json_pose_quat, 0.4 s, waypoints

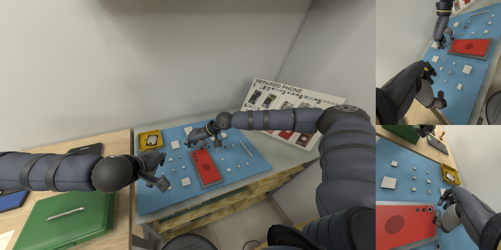R 494 -147 942, 1 3 -100, 43 90 3, 3, tips 17 34 106, 18 60 108, 6 44 73, -10 40 65, -21 39 59. L 369 33 1015, 0 0 -100, -86 51 0, 28, tips 16 -17 107, 16 -77 107, 6 -43 74, -10 -40 66, -21 -39 60. Base. Camera 131 -20 1459, 71 -18 -68, -24 -97 0
{"right": {"position": [0.494, -0.147, 0.942], "rotation": [0.003, 0.223, 0.975, 0.014], "gripper": 0.003, "thumb": [0.017, 0.034, 0.106], "index": [0.018, 0.060, 0.108], "middle": [0.006, 0.044, 0.073], "ring": [-0.010, 0.040, 0.065], "little": [-0.021, 0.039, 0.059]}, "left": {"position": [0.369, 0.033, 1.015], "rotation": [0.001, 0.493, -0.870, 0.001], "gripper": 0.028, "thumb": [0.016, -0.017, 0.107], "index": [0.016, -0.077, 0.107], "middle": [0.006, -0.043, 0.074], "ring": [-0.010, -0.040, 0.066], "little": [-0.021, -0.039, 0.060]}, "base": [0.000, 0.000, 0.000]}

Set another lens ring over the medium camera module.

{"right": {"position": [0.498, -0.148, 0.948], "rotation": [0.003, 0.223, 0.975, 0.013], "thumb": [0.017, 0.033, 0.106], "middle": [0.006, 0.044, 0.075]}, "left": {"position": [0.368, 0.032, 1.014], "thumb": [0.016, -0.017, 0.106], "index": [0.016, -0.076, 0.107], "middle": [0.006, -0.044, 0.074], "ring": [-0.010, -0.041, 0.065]}}
